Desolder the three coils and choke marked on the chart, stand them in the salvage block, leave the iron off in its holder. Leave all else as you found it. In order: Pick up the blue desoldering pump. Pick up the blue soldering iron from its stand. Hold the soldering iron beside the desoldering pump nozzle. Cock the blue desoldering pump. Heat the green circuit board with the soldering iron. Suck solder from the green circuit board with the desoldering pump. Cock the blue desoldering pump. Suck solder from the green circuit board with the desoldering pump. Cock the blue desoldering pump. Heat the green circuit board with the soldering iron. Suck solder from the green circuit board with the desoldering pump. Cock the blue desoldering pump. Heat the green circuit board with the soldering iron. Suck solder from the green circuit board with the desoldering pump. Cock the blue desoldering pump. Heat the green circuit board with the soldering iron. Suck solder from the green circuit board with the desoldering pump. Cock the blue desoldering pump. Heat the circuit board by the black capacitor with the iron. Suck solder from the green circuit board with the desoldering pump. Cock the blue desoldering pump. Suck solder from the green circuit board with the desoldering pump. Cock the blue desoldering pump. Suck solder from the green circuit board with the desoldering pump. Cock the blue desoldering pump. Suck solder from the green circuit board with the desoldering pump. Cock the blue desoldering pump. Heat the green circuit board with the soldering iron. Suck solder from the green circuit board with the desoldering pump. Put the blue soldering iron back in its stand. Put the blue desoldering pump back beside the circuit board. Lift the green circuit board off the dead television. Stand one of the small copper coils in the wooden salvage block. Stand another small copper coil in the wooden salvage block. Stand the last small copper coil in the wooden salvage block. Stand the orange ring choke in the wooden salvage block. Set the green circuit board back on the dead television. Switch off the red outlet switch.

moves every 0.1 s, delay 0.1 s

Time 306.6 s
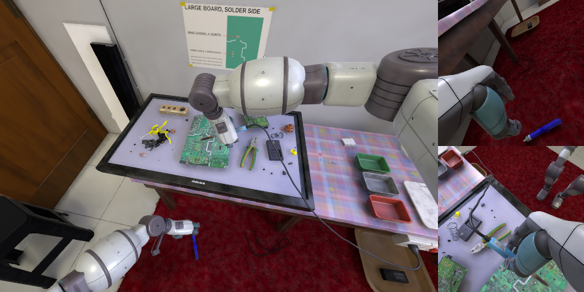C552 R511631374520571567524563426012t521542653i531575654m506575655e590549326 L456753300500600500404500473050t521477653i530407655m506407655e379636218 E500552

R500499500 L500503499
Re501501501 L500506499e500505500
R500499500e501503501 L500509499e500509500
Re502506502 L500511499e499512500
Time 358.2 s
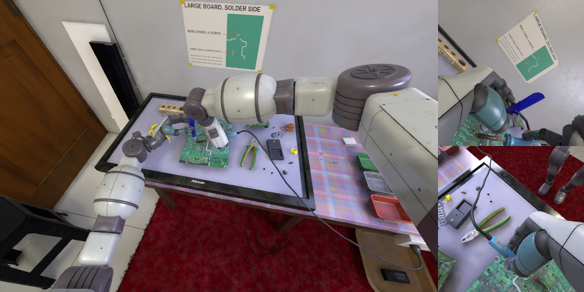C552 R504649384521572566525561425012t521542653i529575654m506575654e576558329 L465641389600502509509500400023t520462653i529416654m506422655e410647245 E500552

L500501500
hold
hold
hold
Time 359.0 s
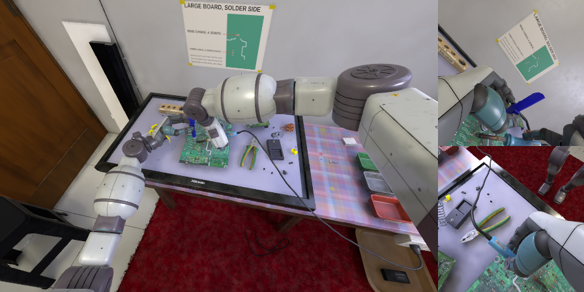C552 R504649384521572566525561425012t520542653i529575654m506575654e577558329 L465641389600502509509500400023t520462653i529416654m506422655e410647245 E500552

hold
hold
hold
hold
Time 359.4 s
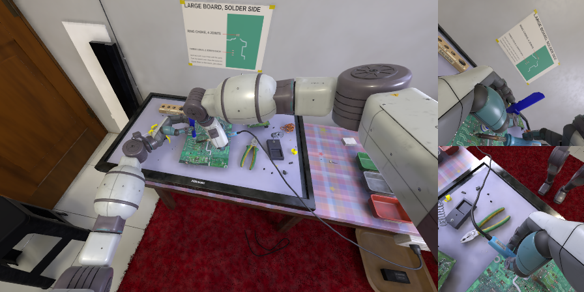C552 R504649384521572566525561425012t520542653i529575654m506575654e577558329 L465641389600502509509500400023t521462653i529416654m506422655e410647245 E500552

Rt498529488
hold
hold
hold
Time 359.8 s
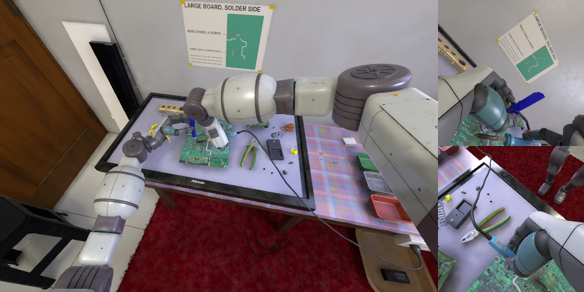C552 R504649384521572566525561425012t520542653i529575654m506575655e577558329 L465641389600502509509500400023t521462653i529416654m506422655e410647245 E500552

hold
L500501500
hold
hold
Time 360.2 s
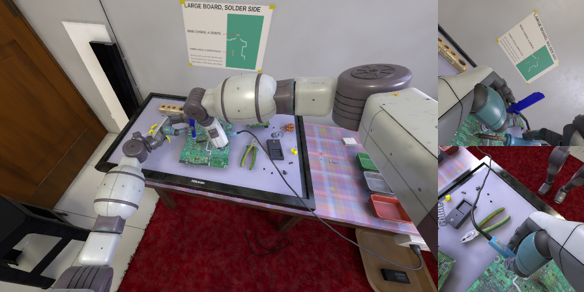C552 R504649384521572566525561425012t520542653i529575654m506575655e577558329 L465641389600502509509500400023t521462653i529416654m506422655e410647245 E500552

hold
hold
hold
hold
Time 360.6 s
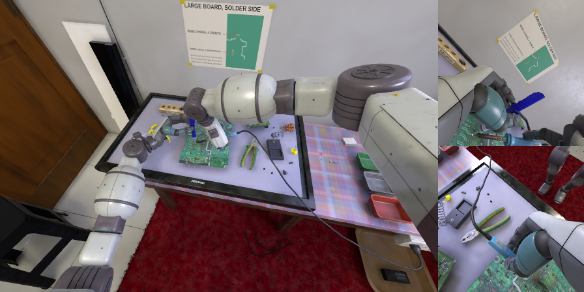C552 R504649384521572566525561425012t520542653i529575654m506575655e577558329 L465641389600502509509500400023t521462653i529416654m506422655e410647245 E500552

hold
hold
hold
hold
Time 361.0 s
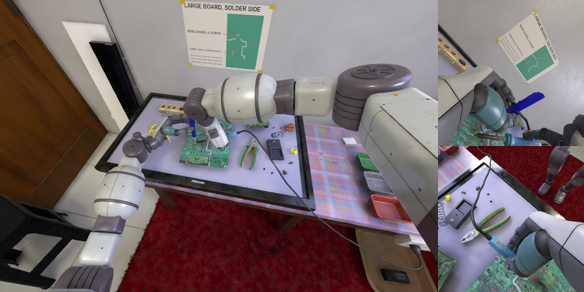C552 R504649384521572566525561425012t520542653i529575654m506575655e577558329 L465641389600502509509500400023t521462653i529416654m506422655e410647245 E500552

hold
hold
Rt497529488m500492497
hold
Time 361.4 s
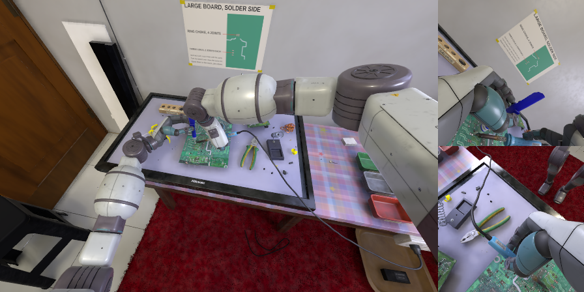C552 R504649384521572566525561425012t520542653i529575654m506575655e577558329 L465641389600502509509500400023t521462653i529416654m506422655e410647245 E500552

hold
hold
R499501499 L500501500
hold
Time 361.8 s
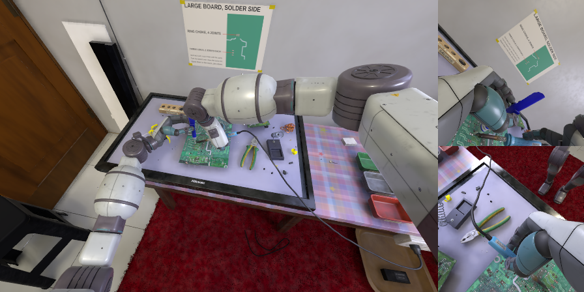C552 R504649384521572566525561425012t520542653i528575654m506575655e577558329 L465641389600502509509500400023t521462653i529416654m506422655e410647245 E500552

hold
hold
R503499500 L499502501
R507498500 L499504502
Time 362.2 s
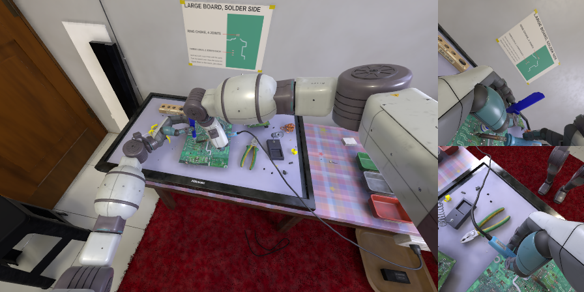C552 R504649384521572566525561425012t520542653i528576654m506575655e577558329 L465642389600502509509500400023t521462653i529416654m506422655e411647245 E500552

R507498500 L500504501
hold
hold
hold
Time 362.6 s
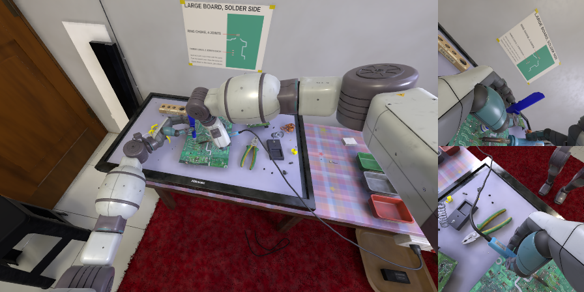C552 R506649384521572566525561425012t519543652i528575654m506576655e579558328 L465643390600502509509500400023t521462653i529416654m506422655e411647245 E500552

L499500501t499496499i500502500m500503499
L499500502t500491498i500506499m500505498
Lt500486496i500509498m501506497
hold
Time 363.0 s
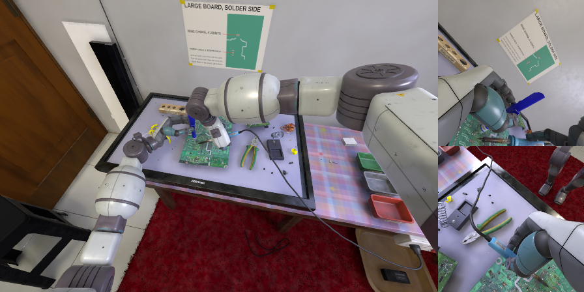C552 R506649384521572566525561425012t519543652i528575654m506576655e579558328 L465643390600502509509500400021t521461653i529418654m505423654e411647246 E500552

Lm501506498
Lm500507498
hold
R502497500 L500496500
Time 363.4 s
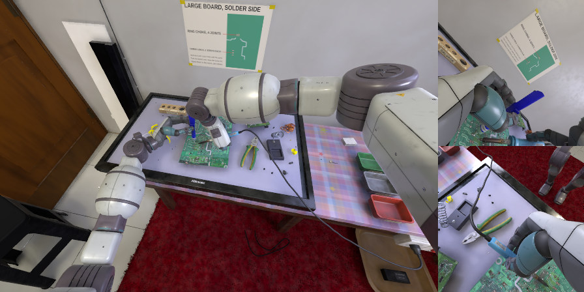C552 R506649384521572566525561425012t519543652i528575654m506576655e579558328 L465643390600502509509500400019t521460652i530419654m506423654e411647246 E500552

R506493499 L500489500
R509488498 L500483500
R510487497 L500481500
R508489498m501489496 L500485500
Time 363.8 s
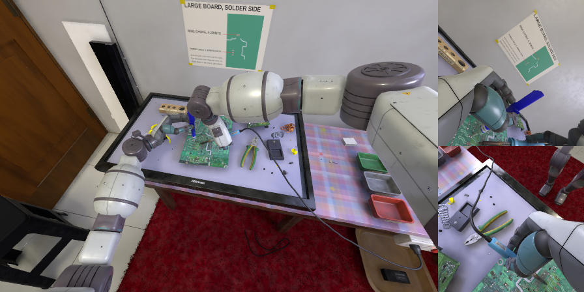C552 R508646383521572566525561425012t518543652i528575654m506577655e582556328 L465638390600502509509500400019t521460652i530419654m506423654e409646246 E500552

R504495499
L500498500
hold
hold
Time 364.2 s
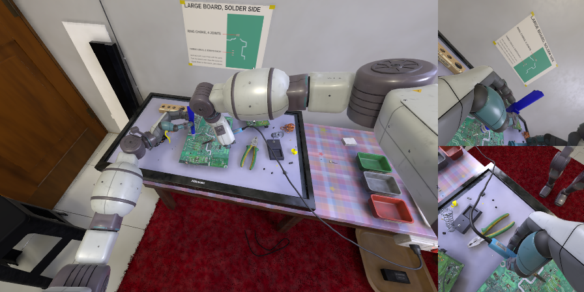C552 R510644383521572566525561425012t517543652i528575654m506577656e583555328 L465635390600503509509500400019t521460652i530419654m506423654e408646246 E500552

R514488489 L493495490499500500500
R527478478t501528489m500488495 L485492479497500500500
R527479465500501502500e539486488 L485493470492501500500
R515491455500502503500e530494489 L492497468487501499500
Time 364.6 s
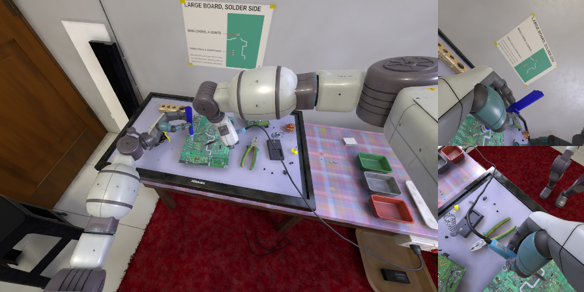C552 R516639377521572566525561425012t517543652i529575654m506577656e594551324 L461633385600503509510497401019t521460652i530419654m506423655e402645239 E500552

R504502448500502504500e523503490 L496502468484502499500
R500509446500503504500e520509490 L496505468482502499500
R499510444500503504500e516511491 L497504467482502500500
R499509444500503504500t503528489e514512491 L498503466482502500500
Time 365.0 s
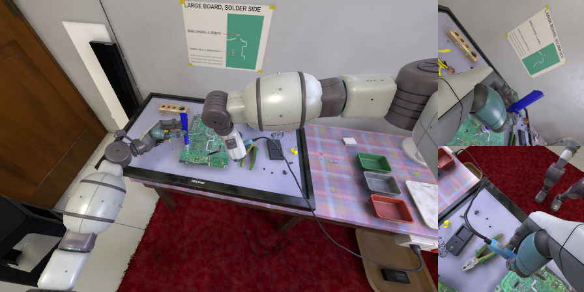C552 R518640357519573566519563425013t517543652i529575654m506577656e602553321 L459634372600503507508474404019t521460652i530419654m506423655e388641229 E500552

R499509443500503505500e513513491 L498504466483502500500
R498509444499503505500 L498504467483502499500
R498510444499503504500 L497505467482502499500
R498509444500503504500 L498504467482502500500
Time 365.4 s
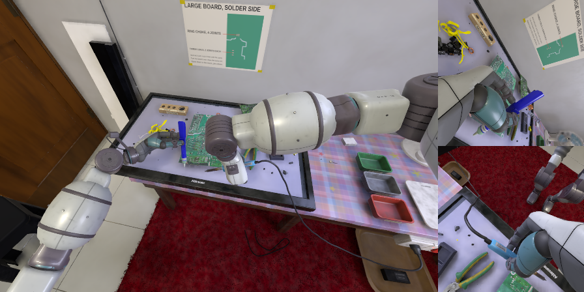C552 R517643334517574565512564424013t517543652i529575654m506577655e607559317 L459636358600504505506452413018t521460652i530419654m506423655e377635220 E500552

R498509444500503505500 L498505467482502500500
R499509444500502505500e505518492 L499505468482502500500
R498510445500502505500t504528489e502519493 L500508469482502499500
R496512448500503504500e497522495 L501510471483502499500
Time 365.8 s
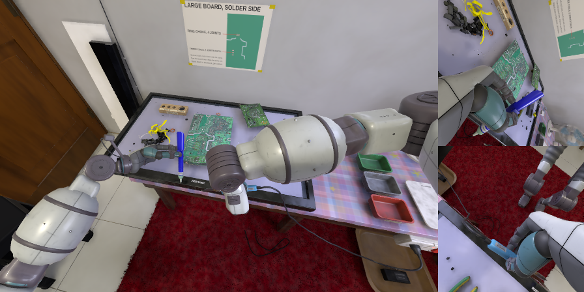C552 R517647312514574566505566425013t517543652i529575654m506577655e609567314 L458638345600504502505431428018t521460652i530419654m506423655e368629214 E500552

R490518454499503504500 L504514471483503499500
R484525461499502504500 L506517471482503500500
R476533470500502504500 L510522472482502500500
R472538476500502504500 L512525474482502500500
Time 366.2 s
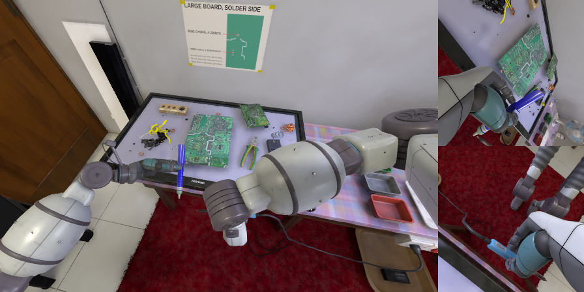C552 R512656294513575565499566425013t517543652i529575654m506577655e602580313 L460644333600503499502415447018t521460652i530419654m506423655e364625210 E500552

R469541479500502504500 L513527474482502499500
R468541479500502504500 L513528475482502500500
R468541479500502504500t505528489 L514529475482502500500
R469541480500502504500 L515528476483502500500
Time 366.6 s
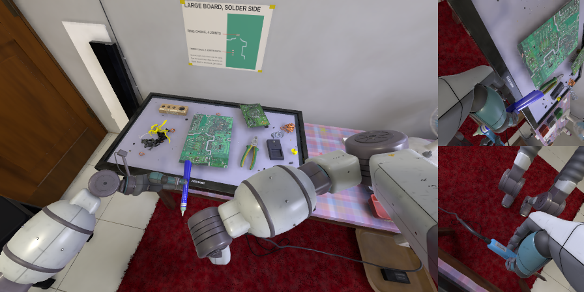C552 R499672285511575565493566425013t517543652i529575654m506577655e590596310 L465655322600502496501405470018t521460652i530419654m506423655e364625209 E500552

R474542484e476529490 L515527477484502500500
R480544489500500502500e481524490 L516526480487501500500
R486545495500500502500e487520489 L517525484490501500500
R490543500 L519524487494501500500
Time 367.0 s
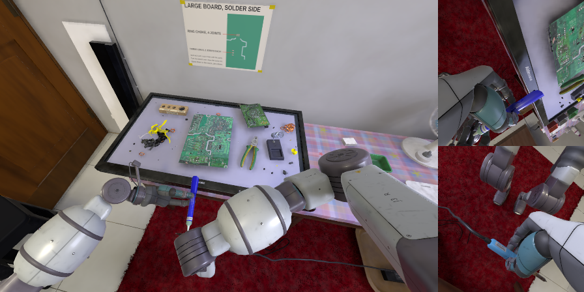C552 R490690280511575565490566426013t518542652i529575654m506577655e581607306 L471666313600500495499401490018t521460652i530419654m506423655e367628209 E500552

R496528510 L518521492
R499511521 L517520494
R501501528 L512517497500500501500
R501500528 L507516498
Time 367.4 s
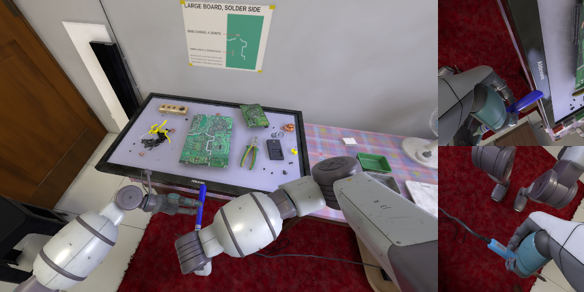C552 R488699285510575565489566426013t518542652i529575654m506577655e581608306 L478674310600500494499400493018t521460652i530419654m506423655e372632209 E500552

R501500519 L502510500
R500499508t506529489
hold
hold
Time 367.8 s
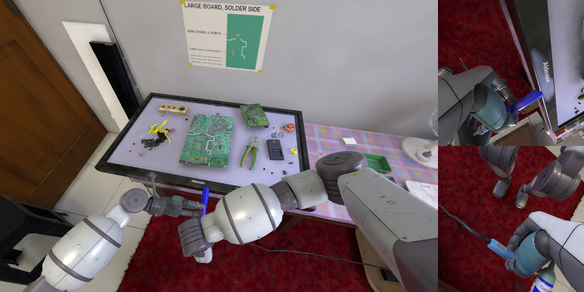C552 R488699291510575565489566425013t518542652i529575654m506577655e582606307 L480678310600500494500400493018t521460652i530419654m506423655e373633209 E500552

hold
hold
Lt499489497m501508496
hold
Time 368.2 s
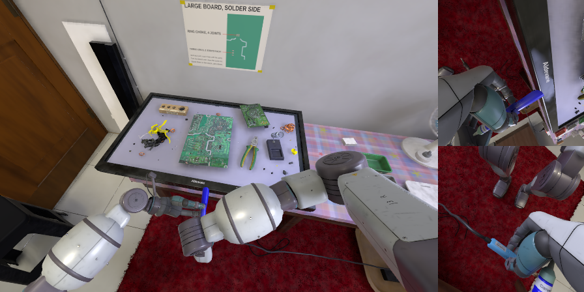C552 R488699291510575565489566425013t518542652i529575654m506576655e582606307 L480678310600500494500400493018t521460652i530419654m506423655e373633209 E500552

R501500503 L500500501500499501500
R501500511 L500500503500499504500
R500500518 L500499504501498506500
R500500519 L500498505501498507500
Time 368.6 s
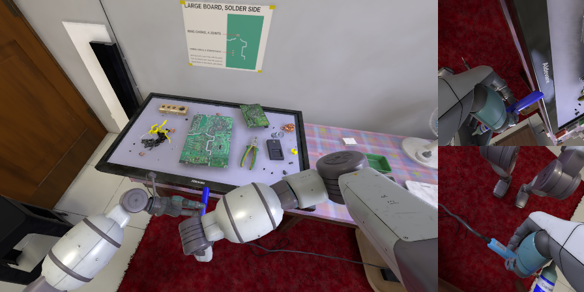C552 R488699294510575565489566425013t518542652i529575654m506576655e582604308 L479678311600504495503400493019t521460653i530419654m506423654e373632210 E500552

R500500516 L500499505501498506500
R501500513 L500499506
R500500513 L500499508
R500500516 L501499511
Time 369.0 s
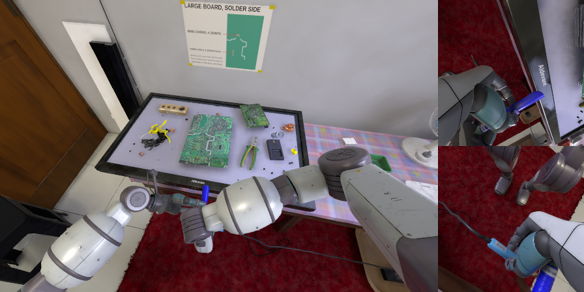C552 R488699300510575565489566426013t519542652i529575654m506576655e583603309 L479678313599510497510401492019t521460653i530419654m506423654e373632212 E500552

R500500519 L500499514
R501501521 L500499516
R502501522e502491506 L501499516
R502501522e502490506 L500498515
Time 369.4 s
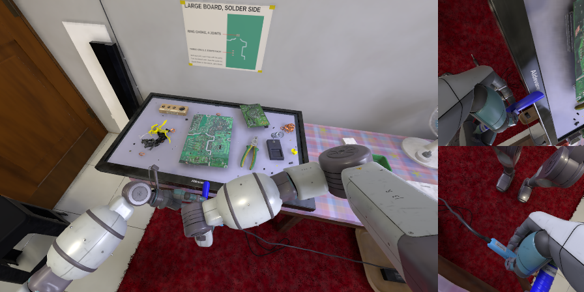C552 R488699305509574567490567427013t519542652i529575654m506576655e583602310 L480678318599510497510401492018t521460653i530419654m506423654e374633215 E500552

R501500521 L500498514
R501501519 L500499511
R502502516 L500500507
R502502513
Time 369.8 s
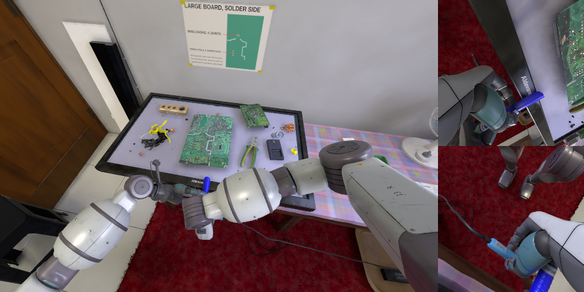C552 R488699311509573568490568428013t519542652i529575654m506576655e582599311 L480677323599510497510401492018t521459652i530419654m506422654e376634220 E500552

R502502511
hold
hold
Lt501490497i500507498
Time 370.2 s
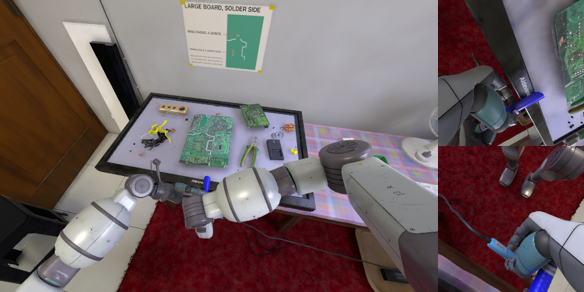C552 R488699312509572569491570429013t519542652i529575654m506576655e582599312 L480677324599510497510401492019t520459652i530419654m506422654e376634220 E500552

hold
hold
hold
Lt501491498i500506499m500507498
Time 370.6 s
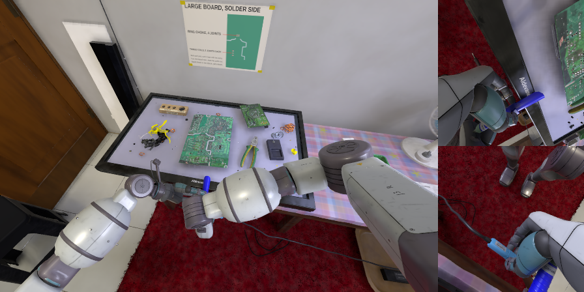C552 R488699312509572569491570429013t519542652i529575654m506576655e582599312 L480677324599510497510401492019t521459652i530419654m506422654e376634220 E500552

Lt500496499i500502499m500503499
Lt500501500i500500499m501500500
Li500500499m500499500
Lt500501500i500501500
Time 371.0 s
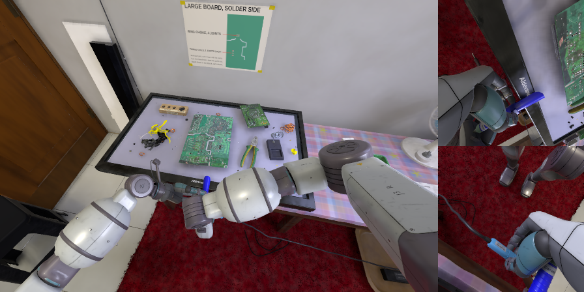C552 R488699312509572569491570429013t519542652i529575654m506576655e582599312 L480677324599510497510401492022t521461653i530416654m507421655e376634220 E500552

Lt500501500i500501500m500499499
Lt500502500i500501500
L501502501498500498500i500501500
L501504501496500495500t500501500
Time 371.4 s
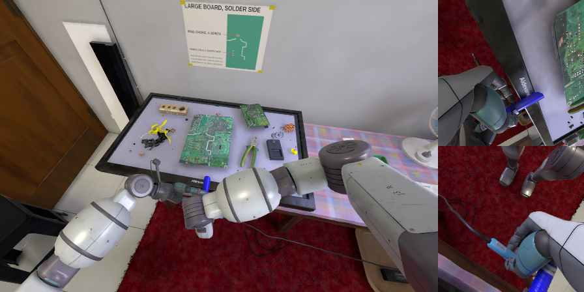C552 R488699312509572569491570429013t519542652i529575654m506576655e582599312 L480677324599510497510401492025t520462653i530415654m507419654e376634220 E500552

L502505501495501493500
L502505501495501493500
L501503501497501495500
hold
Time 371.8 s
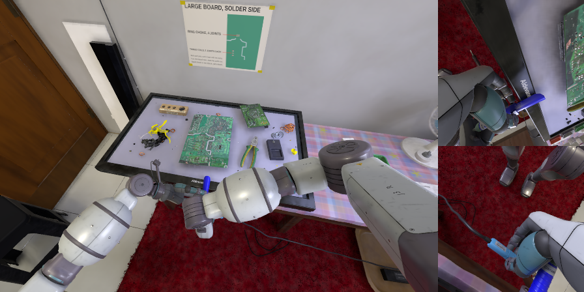C552 R488699312509572569491570429013t519542652i529575654m506576655e582599312 L480678324600501496501400499025t520463653i530416654m507419654e378636221 E500552

Li500501500
hold
Lt501499500
hold
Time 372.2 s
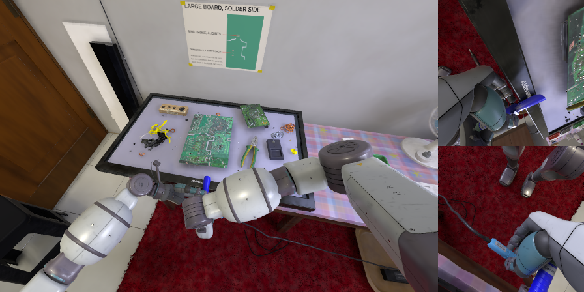C552 R488699312509572569491570429013t519542652i529575654m506576655e582599312 L480678324600500496500400499025t520463653i530416654m507419654e378636221 E500552

Lt501498499
L500502501
L500502502
hold
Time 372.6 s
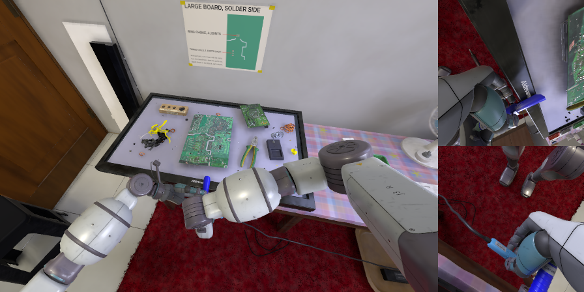C552 R488699312509572569491570429013t519542652i529575654m506576655e582599312 L480679324600500496500400499025t521464652i530417654m507419654e378636221 E500552

Li500501500
Lt501497500i500502500
Lt501496500i500503500
Lt501502501i500501501m499501501
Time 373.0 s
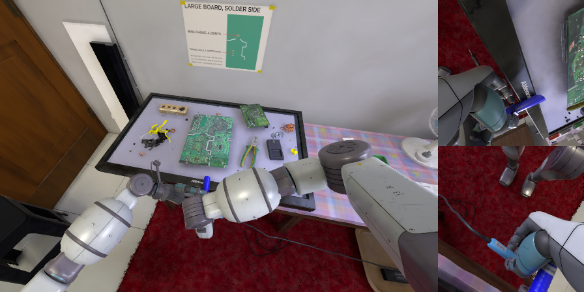C552 R488699312509572569491570429013t519542652i529575654m506576655e582599312 L480679324600500496500400499025t521464653i530418654m507419654e378636221 E500552

L500501500i500498501m499503501
Li500498500m499504500
Lm500505500
Lm500505500
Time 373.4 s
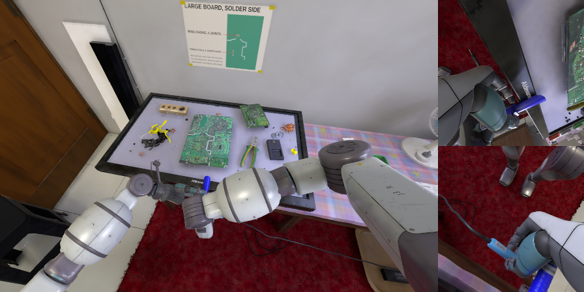C552 R488699312509572569491570429013t519542652i529575654m506576655e582599312 L480679324600500496500400499026t521466653i530416655m506422654e378636221 E500552

Lt500497500i500502500m500500499
Lt500495499i500504499m500500499
hold
R502501502 L500501500t500496499i500503500m500502500
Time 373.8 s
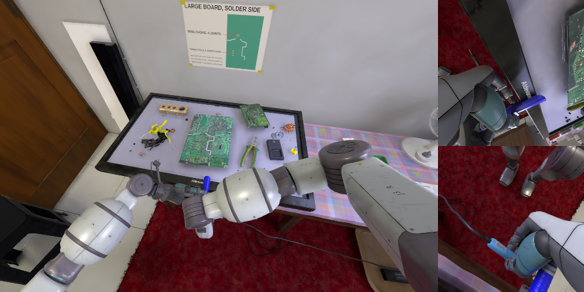C552 R488699312509572569491570429013t519542652i529575654m506576655e582599312 L480679324600500496500400499024t521464653i530418654m506423654e378636221 E500552

R502501492 L500501499
R502502482 Lt501496499m500502499
R501502473 L500500499
R499500464 L500498499i500502499
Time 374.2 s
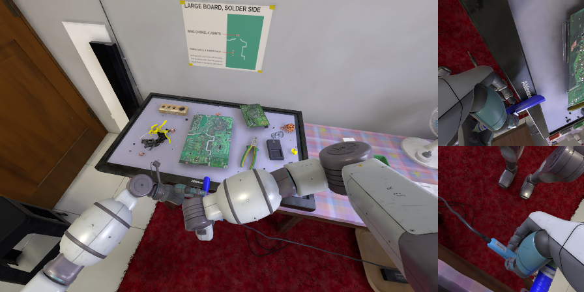C552 R488699308509573567490568427013t519542652i529575654m506576655e583600310 L480679323600500496500400499023t520464653i530419655m506423655e378636220 E500552

R499498459 L500496499
R505490460 L498486500
R514479466499500500500e510498498 L495474501
R522465483499499498500 L493466503501500500500
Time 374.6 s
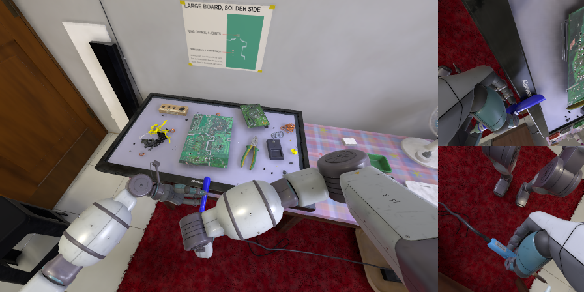C552 R490697291510575565489566426013t519542652i529575654m506576655e585604307 L480675323600500496500400499022t521464653i530419654m505423654e376634220 E500552

R527457498499498496500 L492467506503500500500
R530452510499497495500 L490469511509500500500
R531451513500497494500 L490472514516500500500
R531450515500497494500 L489474517519499500500
